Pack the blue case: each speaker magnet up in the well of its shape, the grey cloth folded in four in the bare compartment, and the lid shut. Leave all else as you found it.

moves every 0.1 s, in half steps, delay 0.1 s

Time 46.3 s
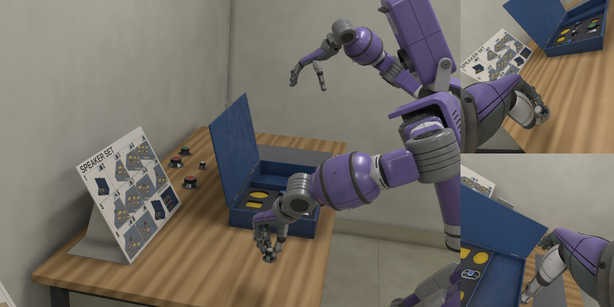C519 R574597719500600500414500551096t515488623i521606624m504606625r487607622e655584735 L533667549500600500558500418016t515470624i524439625m506439625r490458556e606586503

L486496613502508500500
L492496610502506500500
L500494609500506500500
L512494609500506500500
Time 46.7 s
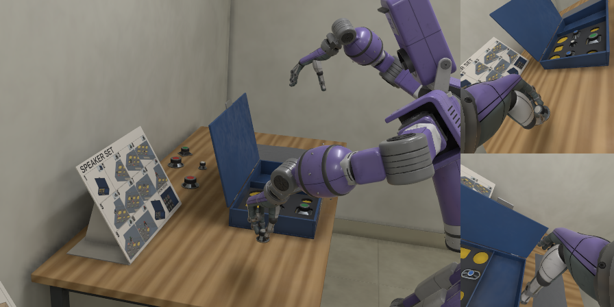C519 R574597719500600500414500551096t515488623i521606624m504606625r487607622e655584735 L530666573500600500553500415016t515470624i524439625m506439625r490457556e593589507

L522494610502506500500
L533494606502506500500
L540494599500508500500
L553496597500508500500
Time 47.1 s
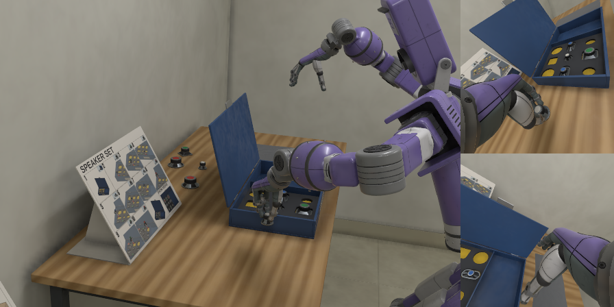C519 R574597719500600500414500551096t515488623i521606624m504606625r487607622e655584735 L536664599500600500548500413015t515470624i524439625m506439625r490457556e583598513

L559496592502506500500
L566494586502506500500e457536544
L571496583500506500500e454538550
L572498585500508500500e451544562
